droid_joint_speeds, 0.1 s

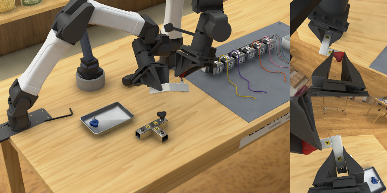R joints 76 39 77 76 152 -100, 323 63 145, 84 -30 -45, -14 -92 36, 25. L joints 21 6 89 72 71 22, 326 123 174, 9 -38 -92, 3 92 -38, 28. Camera 1216 -700 986, -63 49 -60, 60 80 2

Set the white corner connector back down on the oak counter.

[0.00, 0.00, 0.00, 0.00, 0.00, -0.01, 0.81, -0.64, -0.59, 1.19, -0.98, -1.06, 1.59, 0.67]
